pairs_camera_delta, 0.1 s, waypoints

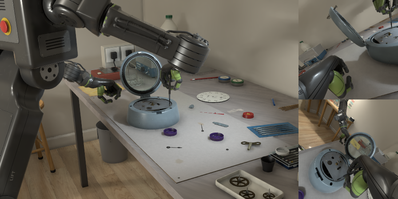R 77 -36 1404, -2 91 42, -66 -33 68, 0, tips 18 35 106, 19 53 107, 6 45 62, -10 43 56, -22 42 51. L -149 9 1599, 41 87 29, -78 50 -39, 3, tips 17 -34 107, 18 -60 107, 6 -43 74, -10 -40 66, -21 -39 59. Base. Camera 554, -4 -94 -33

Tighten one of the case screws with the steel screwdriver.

R: position x=+0 y=+0 z=+0 rotation rx=+0.9 ry=+22.7 rz=+6.0 thumb thumb_x=+0 thumb_y=+7 thumb_z=-2 index index_x=+1 index_y=-7 index_z=-3 ring ring_x=-1 ring_y=+0 ring_z=+0 little little_x=+0 little_y=-1 little_z=+1 | L: position x=+0 y=+0 z=+0 rotation rx=-0.4 ry=-0.7 rz=+0.3 grip=+1 thumb thumb_x=+0 thumb_y=+0 thumb_z=+0 index index_x=+0 index_y=+0 index_z=+0 middle middle_x=+0 middle_y=+0 middle_z=+0 ring ring_x=+0 ring_y=+0 ring_z=-1 little little_x=+0 little_y=+0 little_z=+0 | base forward=+0 left=+1 turn_left=+0.0
